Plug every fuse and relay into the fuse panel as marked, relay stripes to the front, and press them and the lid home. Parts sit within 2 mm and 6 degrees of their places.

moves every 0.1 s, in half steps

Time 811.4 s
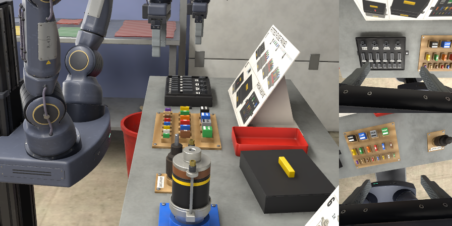C521 R495579572500600500489500401110e428530532 L528591664500600500489500401110e452533681

R498498499 L498498499
B499495502
B498483508
B497470514
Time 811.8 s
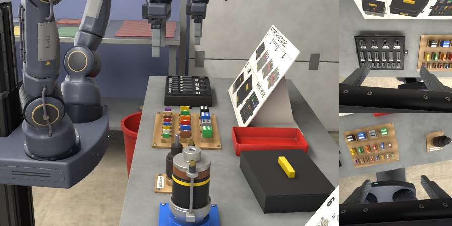C521 R495578569500600500490499400110e428530530 L526591662500600500491500400110e450533678

R495500491 B497466516
B498473512
hold
hold
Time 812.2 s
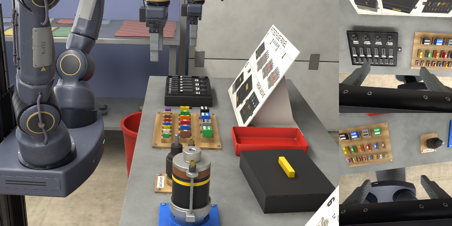C521 R494579561500600500493500400110e429530520 L523590654500600500493500400110e446533669

hold
hold
hold
hold
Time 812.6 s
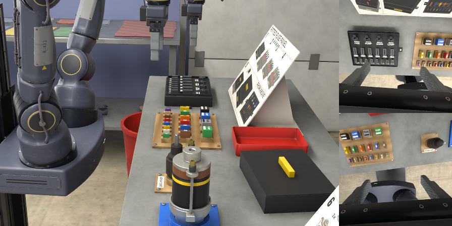C521 R494578562500600500493500400110e429530520 L523591656500600500493500400110e446533670

hold
hold
R493498480 L499498480500500500460
R487498458 L502498460500500500460
R483500441 L504498437500498500460
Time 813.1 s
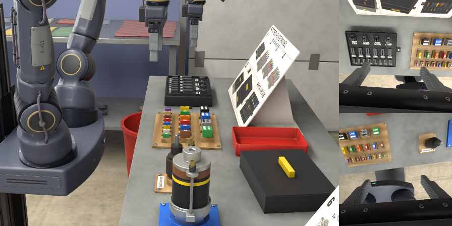C521 R493578558500600500493500400110e426530519 L524591652500600500493500400110e447533669

R483500437 L508498423
R482498434 L510500407
R483498432 L512500399500500500460
R483500432 L511504394500498500460
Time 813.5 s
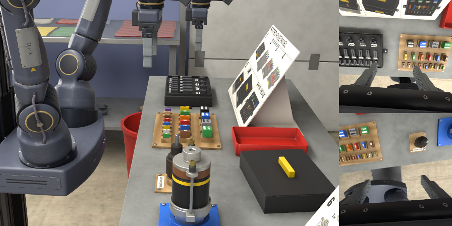C521 R490578546500600500493500400110e418530515 L526591636500600500494500400079e454534663

R482500434 L510512396498498499472
R482498434 L510522398498498499500
R483498437 L509532404
R482498434 L510548409
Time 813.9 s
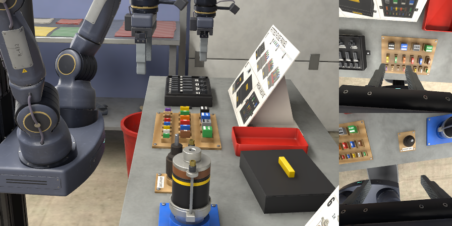C521 R487579532500600500493500400110e411531514 L528594614500600500496500400044e463536654

R483500432 L508560417501498498500
R481498436 L506572433
R481498436 L506584444498498499500
R483498441 L503592460
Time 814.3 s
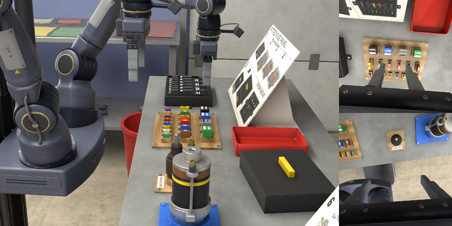C521 R484579518500600500493500400110e406532514 L531608597500600501497501400044e471540645

R486500449 L503594473498498499500
R489498463 L499584487
R491498475 L499576493
R494498489 L498562499
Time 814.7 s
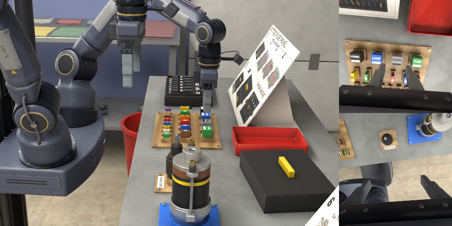C521 R481579507500600500493500400110e404532514 L531629592500600500498500400044e477544641

L499550502
L499536502
L499520502
L497510501
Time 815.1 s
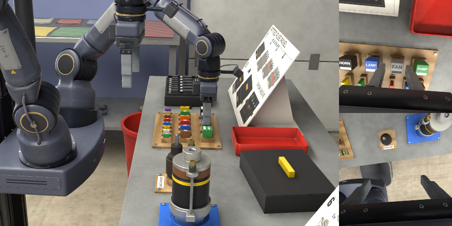C521 R481579507500600500493500400110e404532514 L531637592500600500498500400044e479546640

hold
hold
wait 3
R497498503 L497496503
hold
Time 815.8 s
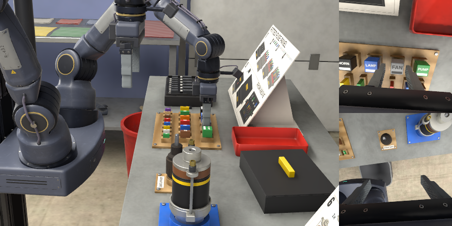C521 R481579507500600500493500400110e404532514 L531638592500600500498500400044e479546640

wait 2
L499500502500500500460
L499500502500500500460
L499498502500498500460
hold
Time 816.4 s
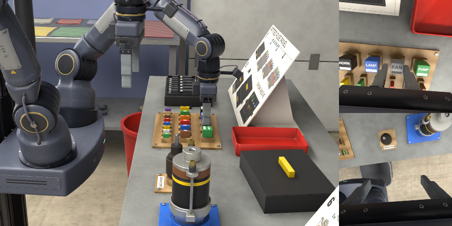C521 R481579507500600500493500400110e404532514 L531638592500600500499500400028e479546640

L497498501500500500466
hold
L497496501
L497480501
L498460504
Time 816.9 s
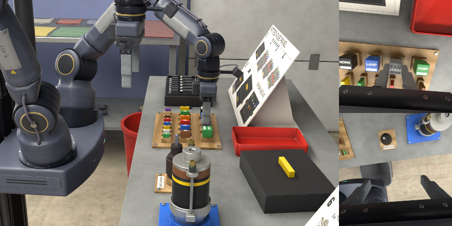C521 R481579507500600500493500400110e404532514 L531636592500600500498500400027e479545640

L499440517
L500430537
L500440567
L501462591
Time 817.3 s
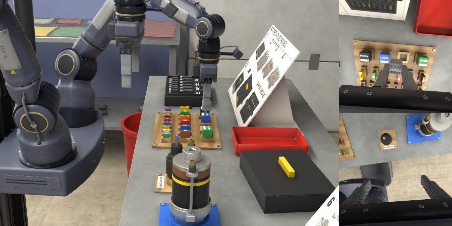C521 R481579507500600500493500400110e404532514 L531625597500600500498500400027e473541646

L502480605
L501490608
L502496611
L503498609
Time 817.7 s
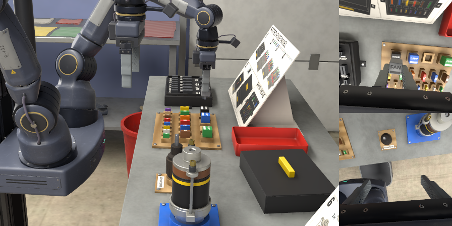C521 R481579507500600500493500400110e404532514 L532621622500600499498499400027e466538658

L501498607
L501498607e480500544
L501500608
L502500611
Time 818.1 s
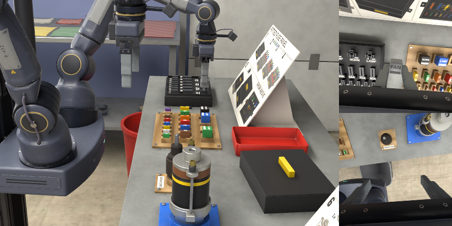C521 R481579507500600500493500400110e404532514 L533621645500600500498500400027e462538667

L503498609
L503498609
L501498608
L501498608
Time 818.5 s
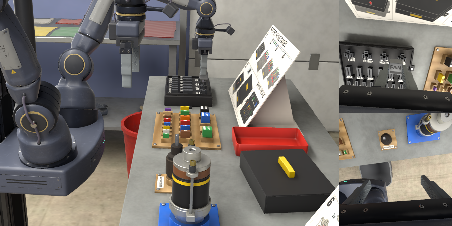C521 R481579507500600500493500400110e404532514 L533621669500600500498500400027e459539673

L502500605
R498498499 L502500605
L502502594
L501504581
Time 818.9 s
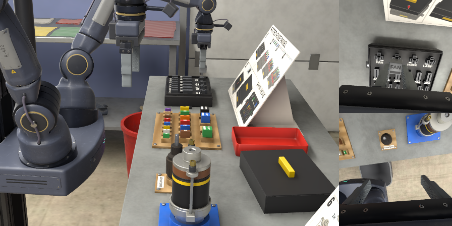C521 R481578507500600500493500400110e404532514 L534621688500600500498500400027e460541678

L501508565
L500510552
L499514528
L498516510
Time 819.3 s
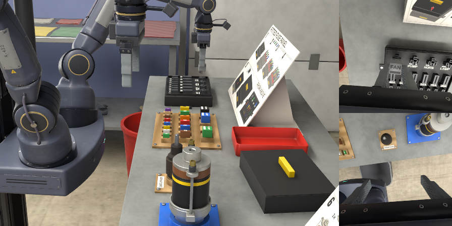C521 R481578507500600500493500400110e404532514 L534624701500600500498500400027e462544681

L498510499
hold
hold
hold
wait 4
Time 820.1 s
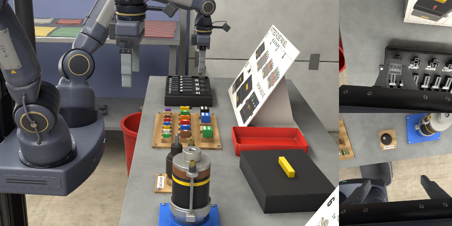C521 R481578507500600500493500400110e404532514 L534625701500600500498500400027e462544681

L499502497
L499508497
L499510497
L498512499
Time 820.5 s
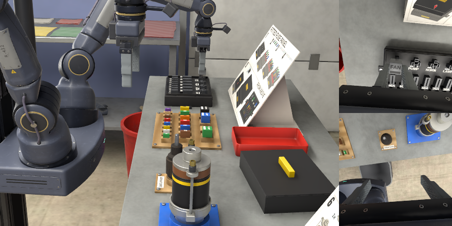C521 R481578507500600500493500400110e404532514 L534627701500600500498500400027e463544681

L498516499
L497522501
L497522501
L497522501
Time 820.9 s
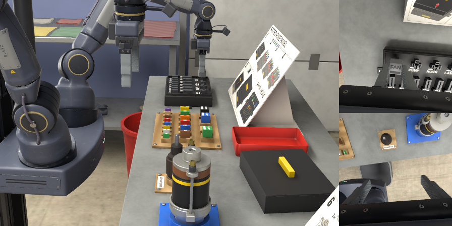C521 R481578507500600500493500400110e404532514 L534629700500600500498500400027e463545681

L497520501
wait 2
L497506503
L497496503
hold
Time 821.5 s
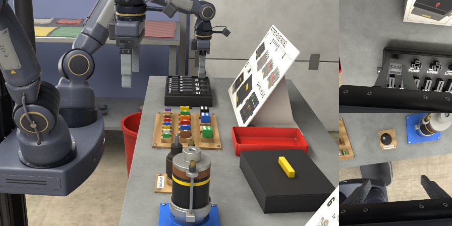C521 R481579507500600500493500400110e404532514 L534630700500600500498500400027e463545681

hold
hold
hold
L497488501
L497480501
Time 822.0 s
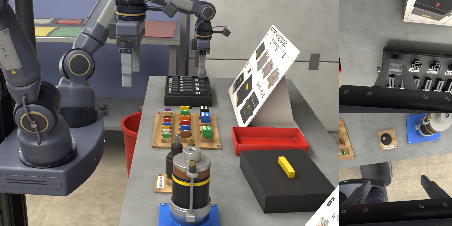C521 R481578507500600500493500400110e404532514 L534630700500600500498500400027e463545681

L497472503
L497468503
L497474501
hold
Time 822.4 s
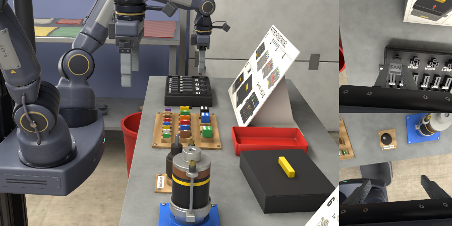C521 R481578507500600500493500400110e404532514 L534625701500600500498500400027e462544681

hold
hold
L497502501
L497506501
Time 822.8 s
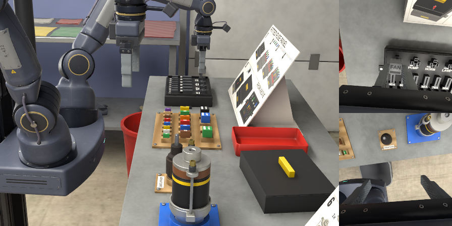C521 R481578507500600500493500400110e404532514 L534626701500600500498500400027e462544681

L497510501
L500512500
L498516499
L498526499
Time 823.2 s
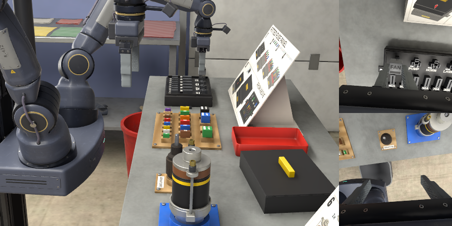C521 R481578507500600500493500400110e404532514 L534627701500600500498500400027e463544681

L499532502
L498534504
L498534504
hold
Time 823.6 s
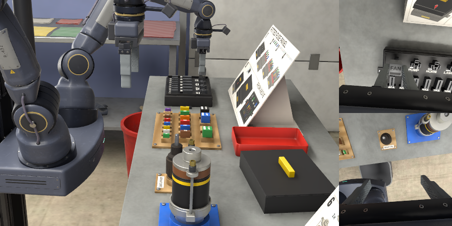C521 R481579507500600500493500400110e404532514 L535628700501600500498500400028e463545681

L497528503
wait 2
L497532503
L497534503
L497534503
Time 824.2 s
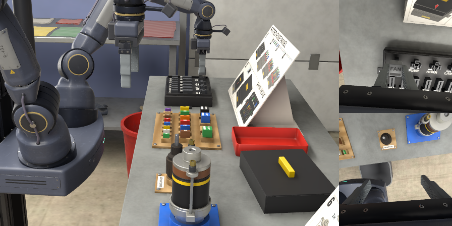C521 R481578507500600500493500400110e404532514 L535629700501600500498500400028e463545681

hold
hold
hold
L497512503
L497498503
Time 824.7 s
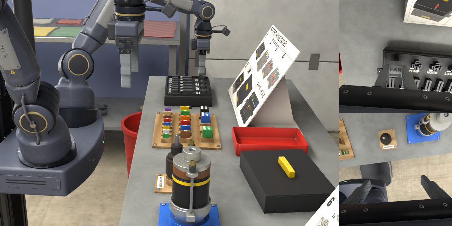C521 R481578507500600500493500400110e404532514 L535629700501600500498500400027e463545681

L497494503
hold
hold
hold
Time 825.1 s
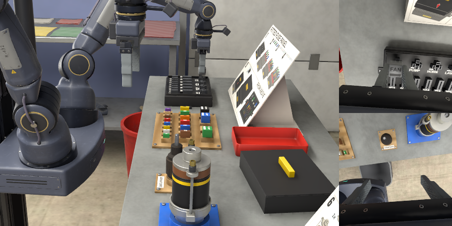C521 R481578507500600500493500400110e404532514 L534629701500600500498500400027e463545681

L498496499
L498494499
L498492499
L498492499
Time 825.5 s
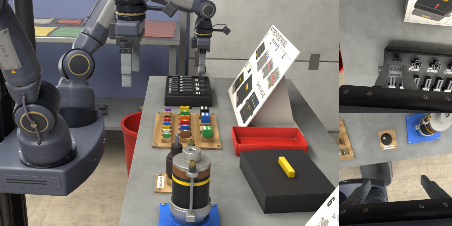C521 R481578507500600500493500400110e404532514 L534628701500600500498500400027e463545681

L498494499
hold
hold
L497502501
L497506501
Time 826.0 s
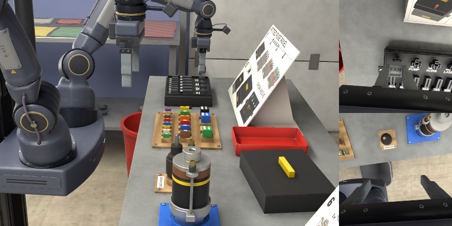C521 R481578507500600500493500400110e404532514 L534628701500600500498500400027e463544681

L496510500
L498512499
L498518499
L498526499
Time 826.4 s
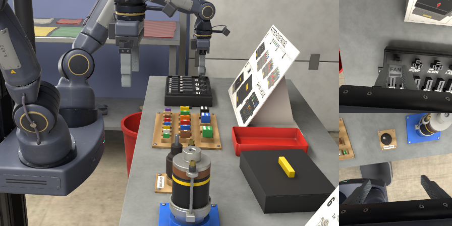C521 R481578507500600500493500400110e404532514 L534629701501600500498500400027e463545681

L498532499
L498538499
hold
hold
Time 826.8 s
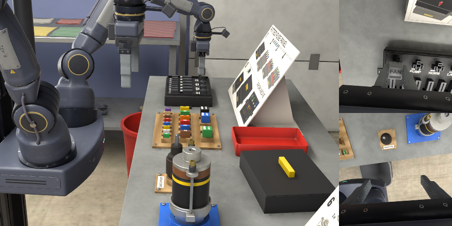C521 R481578507500600500493500400110e404532514 L534631701501600500498500400027e464545681

hold
L498530499
L498532499
L498534499
hold
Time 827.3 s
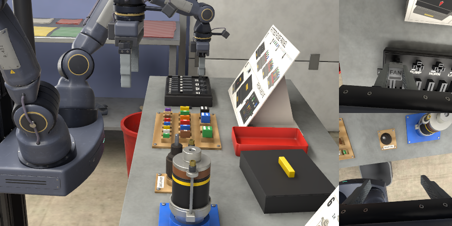C521 R481578507500600500493500400110e404532514 L534632701501600500498500400027e464545681

hold
L498528499
L498526499
L498512499
L498498499
L498494499
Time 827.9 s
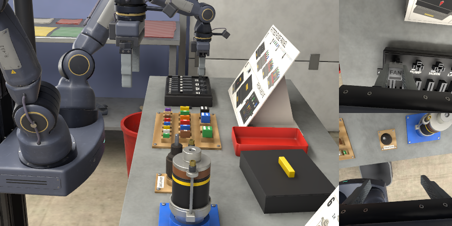C521 R481578507500600500493500400110e404532514 L534632701500600500498500400027e464545681

hold
hold
hold
L498498499
L499496497
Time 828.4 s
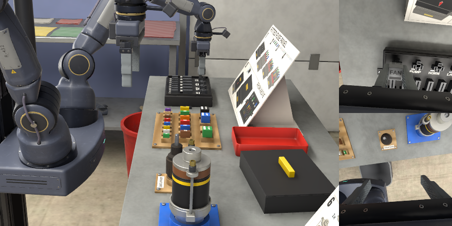C521 R481578507500600500493500400110e404532514 L534631701500600500498500400027e464545681

L500496496
L500496494
hold
hold
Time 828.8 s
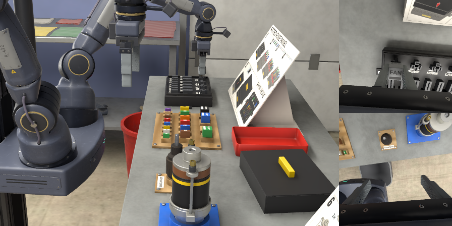C521 R481578507500600500493500400110e404532514 L535631700500600500498500400027e464545681

hold
L498500499
L498502499
L498508499
L500512500
L500518500
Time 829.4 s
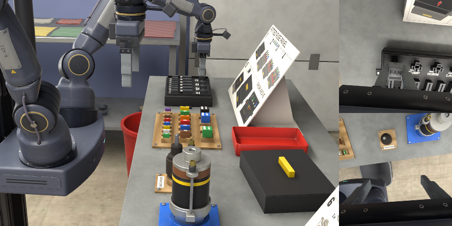C521 R481578507500600500493500400110e404532514 L535632700500600500498500400027e464545681

L498522499
L498522499
L498524499
hold
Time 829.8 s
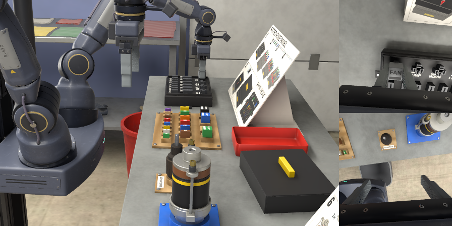C521 R481578507500600500493500400110e404532514 L535635700500600500498500400027e465546681

hold
hold
L498506499
L498496499
L498494499
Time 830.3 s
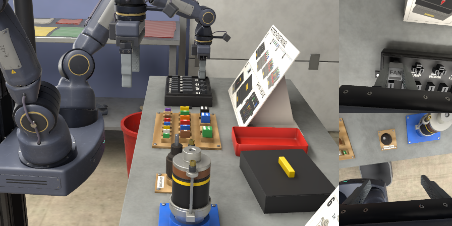C521 R481578507500600500493500400110e404532514 L535635700500600500498500400027e465546681

hold
hold
L498494499500500500515
hold
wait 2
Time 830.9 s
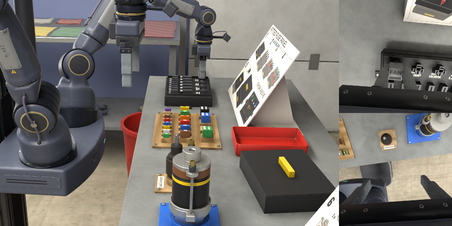C521 R481578507500600500493500400110e404532514 L535634700500600500498500400035e465546681

hold
hold
L498490499
L498470499
